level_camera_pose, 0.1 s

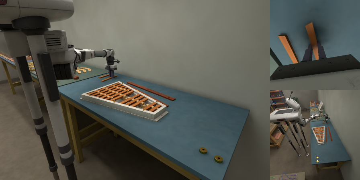R -227 453 1402, 0 100 0, 81 0 -58, 18. Base. Camera 468, 0 39 92, 100 1 0
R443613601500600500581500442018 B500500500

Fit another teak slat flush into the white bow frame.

R443611601500600500581500442000
